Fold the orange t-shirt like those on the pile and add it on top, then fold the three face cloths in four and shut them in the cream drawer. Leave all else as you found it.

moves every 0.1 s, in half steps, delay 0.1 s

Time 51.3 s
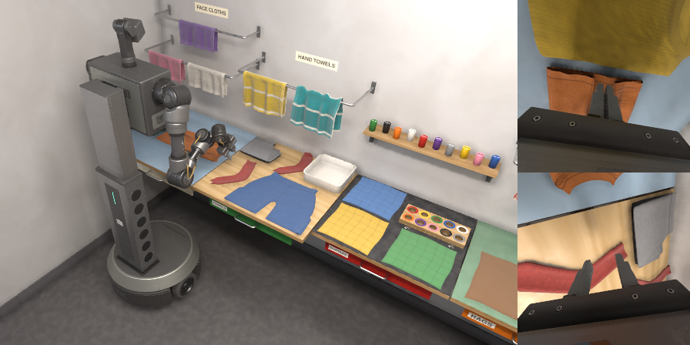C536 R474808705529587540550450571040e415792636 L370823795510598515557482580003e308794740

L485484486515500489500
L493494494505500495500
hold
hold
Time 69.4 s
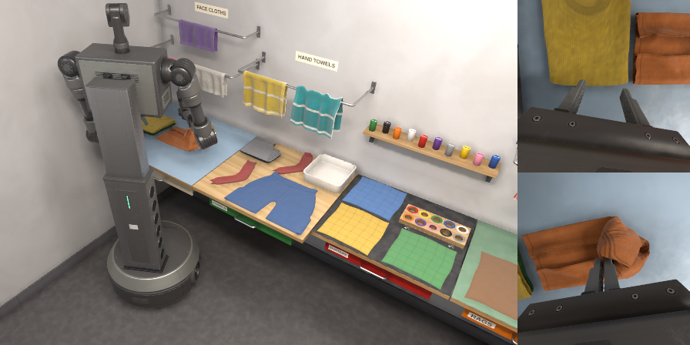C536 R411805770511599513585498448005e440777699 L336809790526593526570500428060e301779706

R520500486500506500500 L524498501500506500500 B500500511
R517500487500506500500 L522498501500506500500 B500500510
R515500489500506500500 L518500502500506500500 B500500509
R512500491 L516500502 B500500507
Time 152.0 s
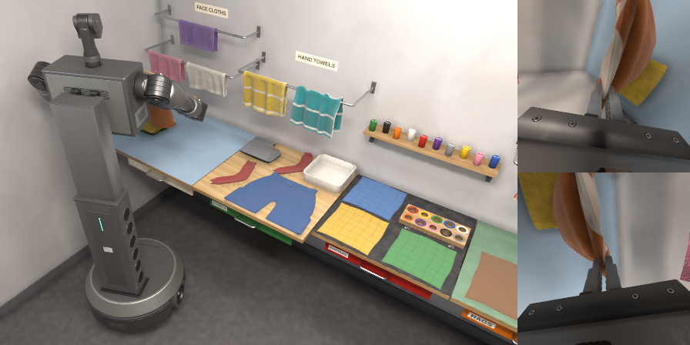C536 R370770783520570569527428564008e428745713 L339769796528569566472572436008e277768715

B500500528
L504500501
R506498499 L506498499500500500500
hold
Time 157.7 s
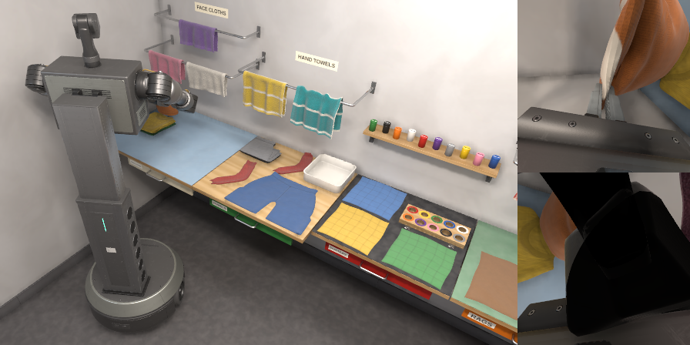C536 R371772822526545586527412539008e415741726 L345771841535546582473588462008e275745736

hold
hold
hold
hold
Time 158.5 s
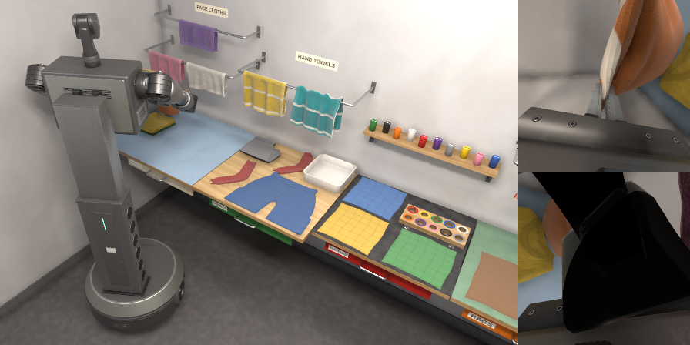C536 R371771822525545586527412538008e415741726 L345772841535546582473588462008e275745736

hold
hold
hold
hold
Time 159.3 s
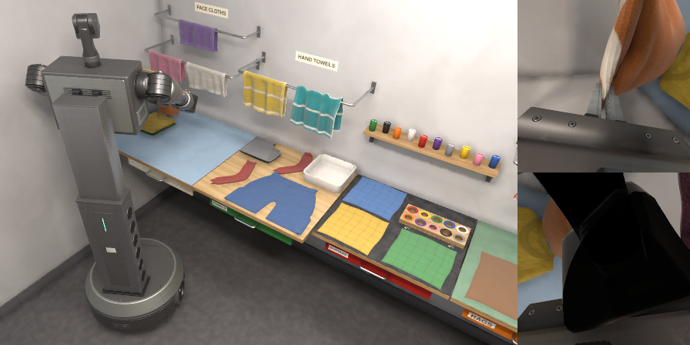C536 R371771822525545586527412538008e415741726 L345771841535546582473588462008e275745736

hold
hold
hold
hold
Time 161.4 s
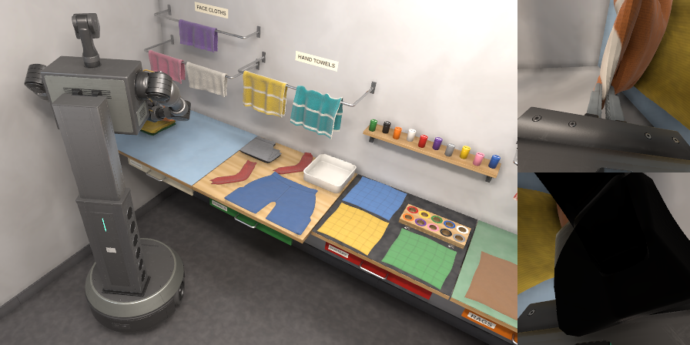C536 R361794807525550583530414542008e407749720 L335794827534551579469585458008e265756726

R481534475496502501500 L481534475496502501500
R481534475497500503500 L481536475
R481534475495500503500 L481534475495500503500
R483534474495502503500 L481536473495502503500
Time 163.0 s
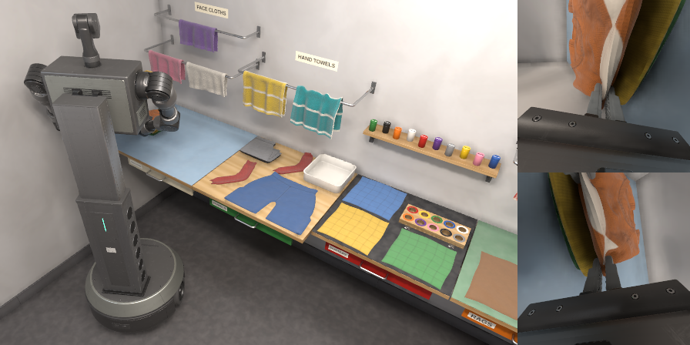C536 R350816791525560576536421550008e394759710 L323816811534561572464579450008e254763715

L500498498e503504495
hold
L500500498
hold
hold
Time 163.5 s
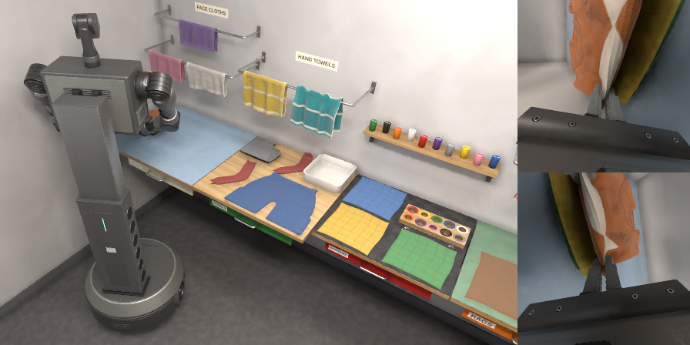C536 R350816791525560576536421550008e394759710 L323816810534561572464579450008e255763714

R495502495 L495502495
R491504488 L491504488
R487504483 L487504485
R489504485 L489504485
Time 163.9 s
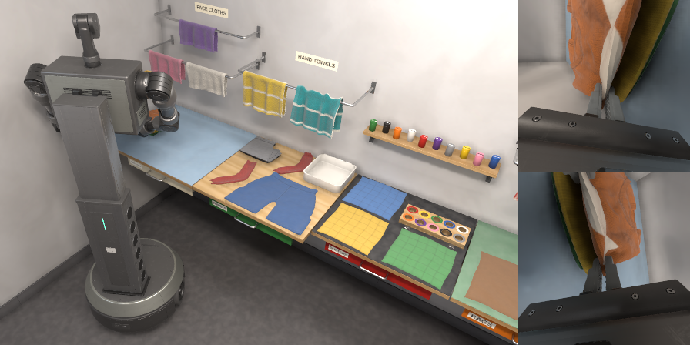C536 R348816790525560576536421550008e393759710 L322816809534561572464579450008e253764713

R494502490
hold
L500500500
hold
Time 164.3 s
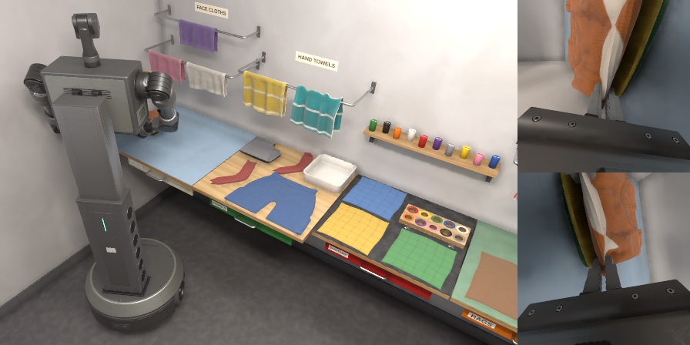C536 R347817788525560576536421550008e392759709 L321817807534561572464579450008e252764712

R500500500
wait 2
R500500500500500500516 L500500500500500502516
hold
L500500500500500500500
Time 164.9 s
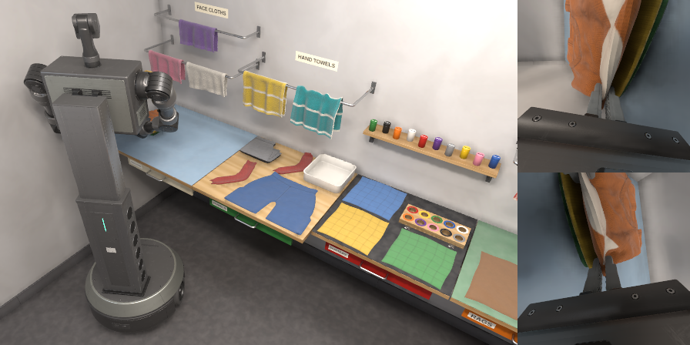C536 R347817788525560576536421550009e392759709 L321817807534561572464579450014e252764712

hold
R500500498 L498500498
R496496491 L496496491500496500500
R492490482 L492492482500492500500
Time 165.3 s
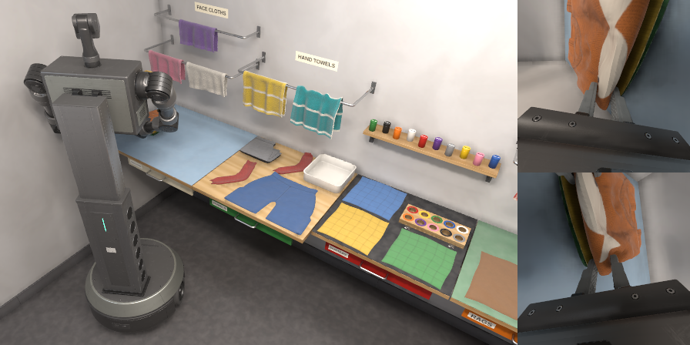C536 R347817788525560576536421550024e392759709 L321817807534561572464579450024e252764712

R491488477 L489488477500490500500
R490484473 L487484475500488500500
R486476464 L484476463500484500500
R485464458498498502516 L485464458500480500516
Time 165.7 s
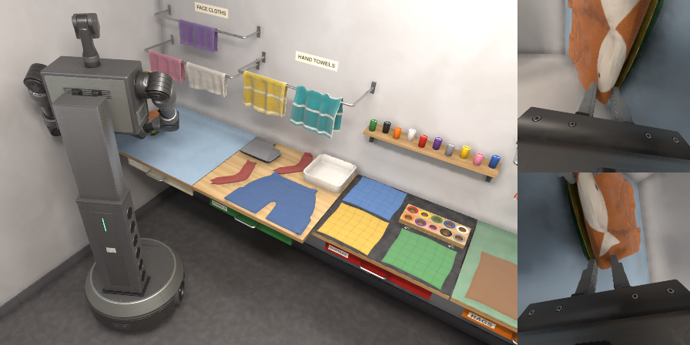C536 R345814783525560576536421550024e393758710 L318814802528561574468579447024e249766708

R503448470491492504500 L495450466496488501500
R520432484487484505500 L510434482492496500500
R532420495482480506500 L518426494488502499500
R535420498480478508500 L522428495486504497500
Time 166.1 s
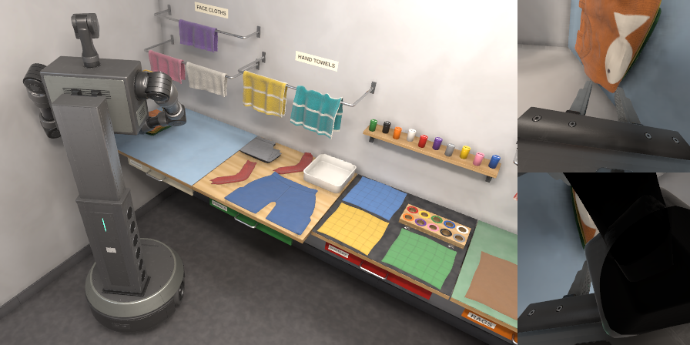C536 R346803777518565574534426558040e401754716 L318803796523564573472577442040e247767704

R548420507478480507500 L524428493484506496500
R558420515478482507500 L524428493483510494500
R567422519478484507500 L526430496481512494500e611516499
R567432519480486506500 L524440495483510494500e633510501
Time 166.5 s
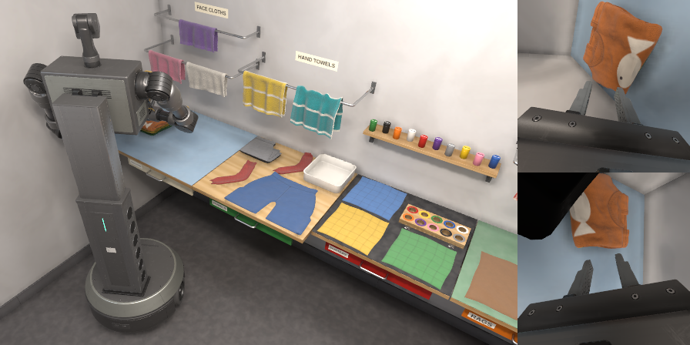C536 R356787779505577564528438573040e415759708 L323788795529570565471571436040e254768706

R546460513487490503500 L517464496488506497500
R521486507
hold
hold
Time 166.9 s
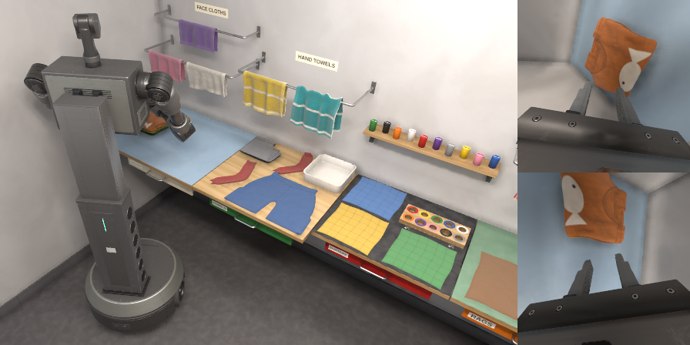C536 R364780781499582557525445579040e411766699 L326782795533574559470567432040e272769706

R494504501500502500494 L496504499498502502494
R474528498495508505500 L485526495493500513500
R446556496489512512500 L469550491486498526500
R426572491485514513500 L457564490482496533500
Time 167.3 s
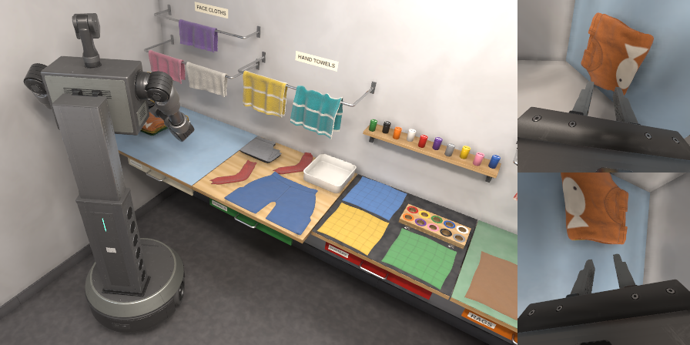C536 R360783781500583556529447580034e409765700 L324785794529578556467563430034e272769707

R422574492484514515500 L453566489480496534500
R424572493484516515500 L454566487480496534500
R432566493487514513500e409504477 L458560486482496533500
R458542495492510508500 L473538492489496522500
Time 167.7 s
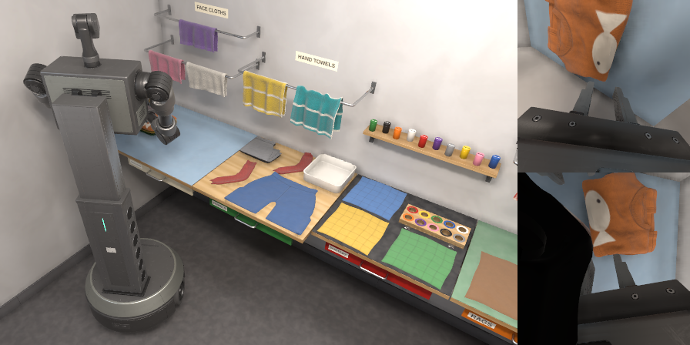C536 R345798779496589546542459581034e392768696 L314799791508589545456543421034e271768710

R482518496
hold
hold
hold
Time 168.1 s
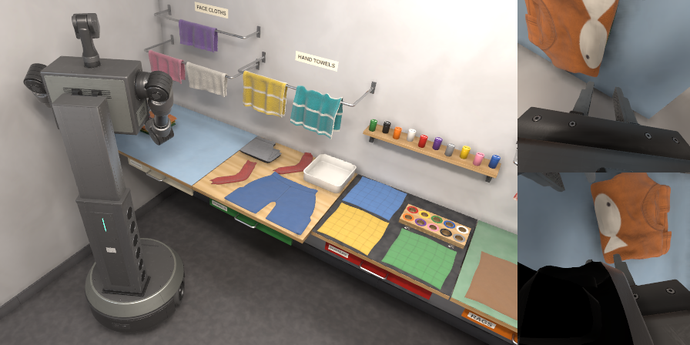C536 R341802779496590544546462581034e385768694 L312802791501591542455538419034e270766711

hold
hold
hold
Re515502499
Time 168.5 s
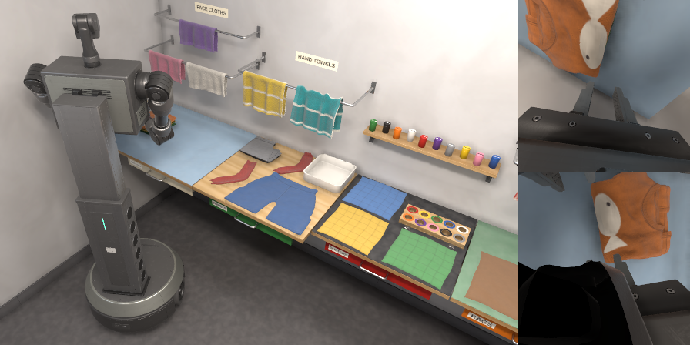C536 R341802779495590544545462581034e385768694 L312802791501591542455538419034e270767711

Re522504501
hold
Re511502498
hold
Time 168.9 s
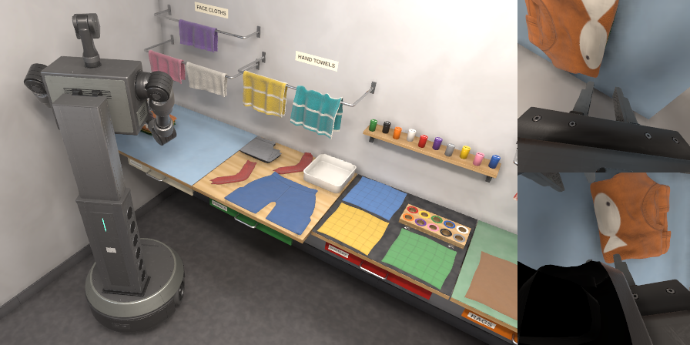C536 R341802779495590544545462581034e388768694 L312802791501591542455538419034e270767711

hold
hold
B503500499
B513500494
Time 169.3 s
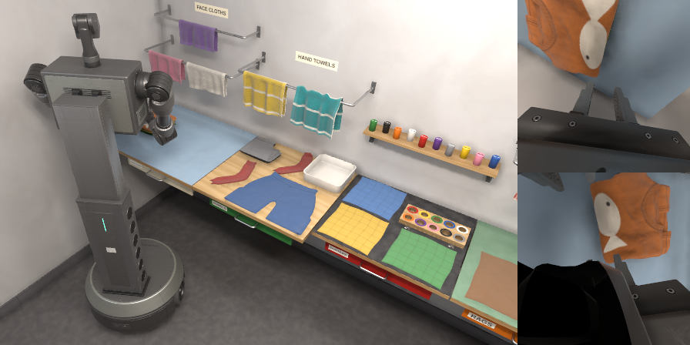C536 R341802779495590544545462581034e388768694 L312802791501591542455538419034e270766711

B528500487
B544499479
L504508509 B554499475
B556499474
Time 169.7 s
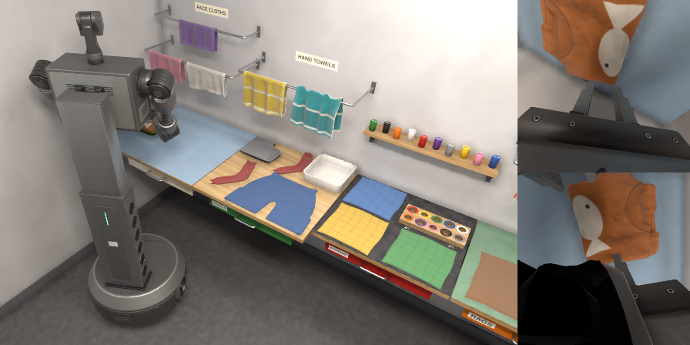C536 R348801790497589545549462578034e391768703 L320801804503591542451538421034e273767723

B553499476
R499496494 B543499479
R497496493 L497494493 B527500487
R497496493 B511500496
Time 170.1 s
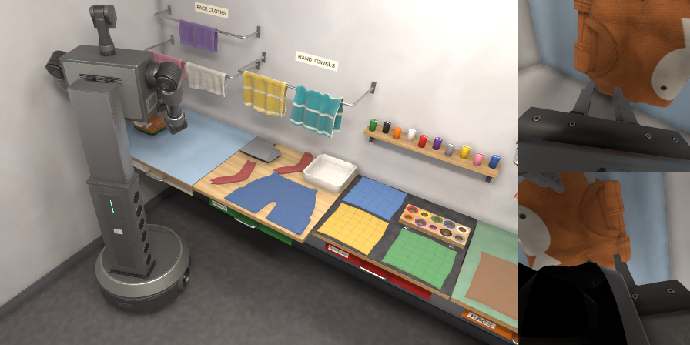C536 R361803810500590544554463576034e398768720 L333803825505591541446537424034e282766749

hold
hold
hold
hold
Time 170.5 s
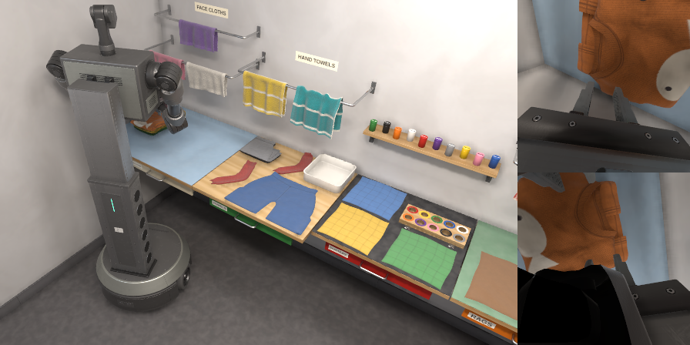C536 R361802810500589545554462575034e399768722 L333802825506591542446538425034e283767752

hold
hold
hold
hold
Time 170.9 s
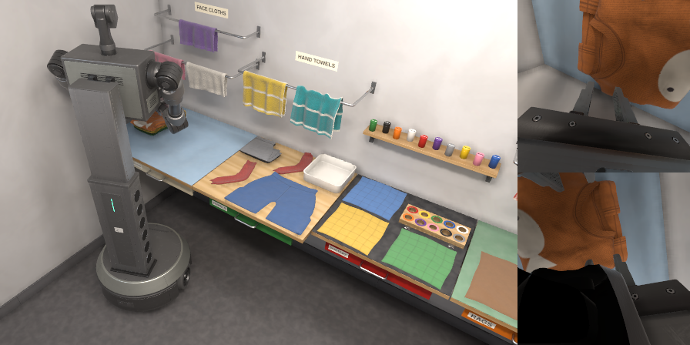C536 R361802811500590544554462575034e399768722 L334802826506591541446538425034e283767752

hold
Re514500501
hold
Re520498504
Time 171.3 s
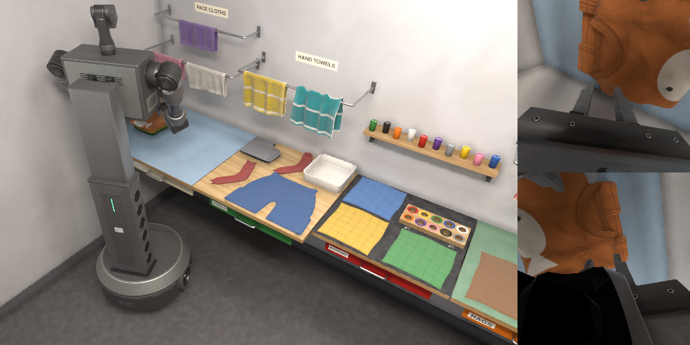C536 R361802811500590544554462575034e400768722 L333802826506591541446538425034e283767752

hold
Re519498506
hold
R503504505498498502500e508496510 L502506502498498502500
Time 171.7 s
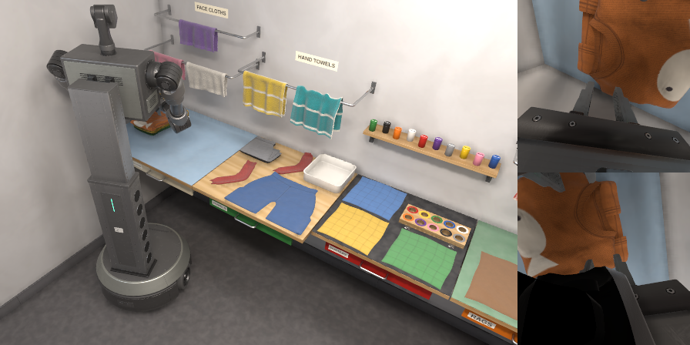C536 R361802811501589545554462575034e403768723 L333802826506591541446538425034e283767752

R503524515492494508500 L501526513490490508500
R502544525484490515500 L501546525484480515500
R500560529479486520500 L501556533480474518500
R500556529481488518500 L500554529482476516500
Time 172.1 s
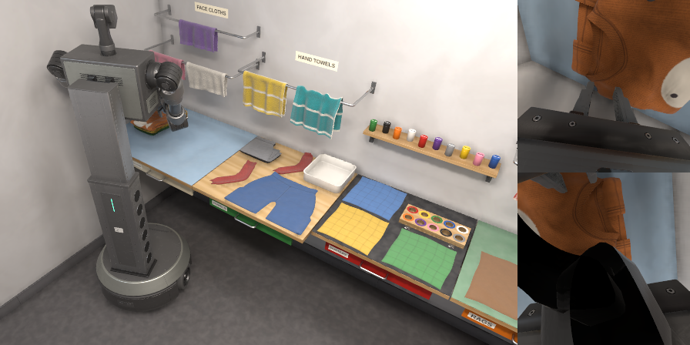C536 R361808814492592538552472580034e400767725 L334808829496594534451528417034e285763757

R500542516489492512500e488482524 L500540516488484509500
R501526504e507490514 L499526506
R500518498e511498505 L500518498
R501518496e508502502 L498518498
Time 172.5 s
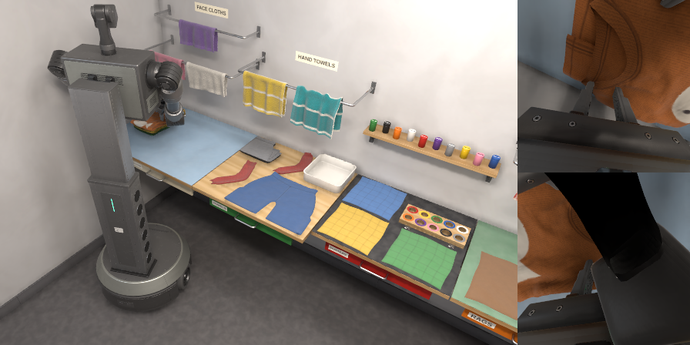C536 R361816817484594531550481585034e396764729 L334816832487596526458519411034e290757764

R500520498 L498520500
R502524498 L500524500
R502524498
hold
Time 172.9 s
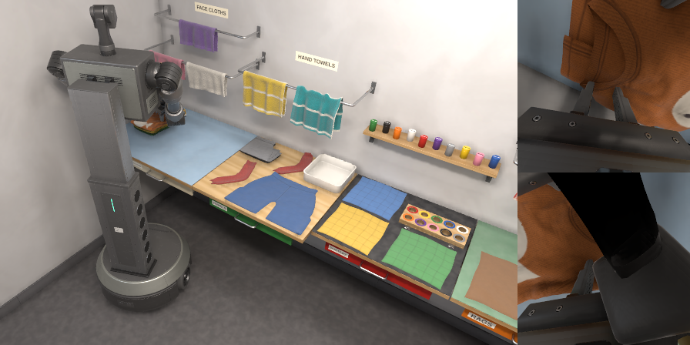C536 R361817817484593532550480584033e397764729 L333817832487596527458519411033e290756765

hold
L498522500
hold
hold
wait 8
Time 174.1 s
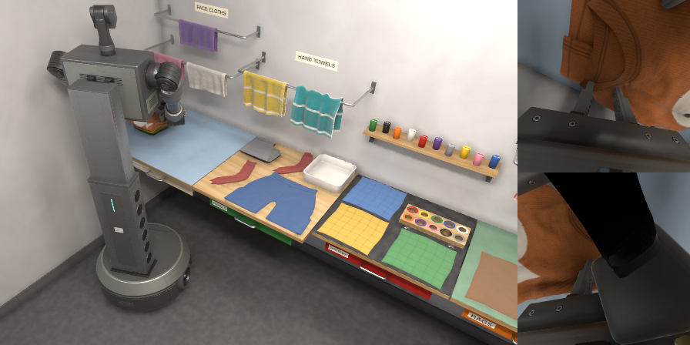C536 R361817817483594531550481584033e397764729 L333817832487596527458519411033e290756765

hold
Re510500500
R500524500e524494512
Re536488521
Re541484526
Re539480527
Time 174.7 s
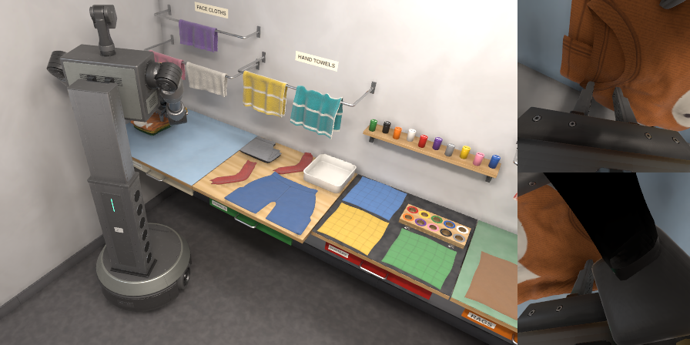C536 R361817817484594531550480584033e400762732 L334817832487596527458519411033e290756765

Re538478529
R502520498496500499500e527478527 L498520500498500500500
R502516498491500502500e507482522 L500516500491500502500
R500512498487500505500e494484519 L498512500487500505500
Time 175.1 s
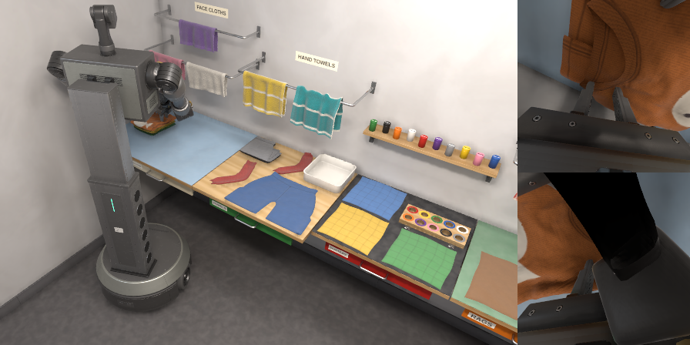C536 R361817817484594531550481584033e406758738 L333817832487596526458519411033e290756765

R498506498485500505500e489482522 L498506498487500505500
R499504496485500505500 L498504498487500505500
R499506496482500506500 L498506498484500507500
R498506498482500508500 L498506498482500508500
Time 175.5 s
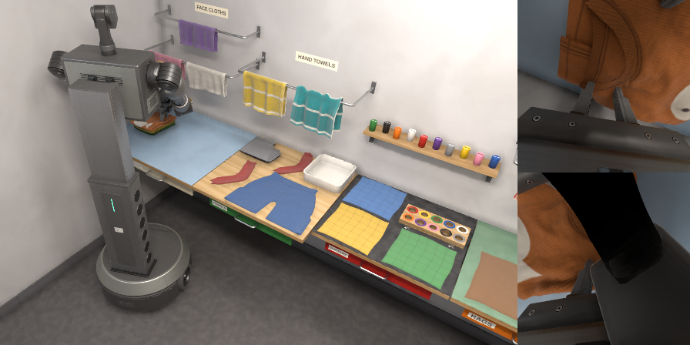C536 R361817817480596522551491586033e405754743 L333818832484597517457509410034e295753768

R500508500482500508500 L500508498482502508500
R500508500487500505500 L500508498485500505500
R500506498491500502500 L498506498491500502500
R498504498
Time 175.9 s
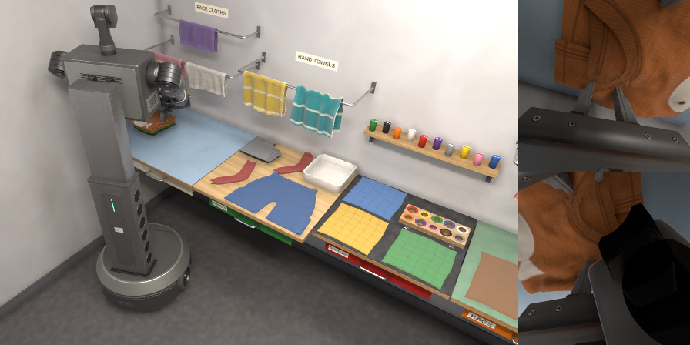C536 R361818817475596510551504586034e402747749 L333818832479598506457496410034e301746773

hold
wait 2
R499504496 L499504496
R497502493500500500495 L497502493500500500494
R495502493 L496502491
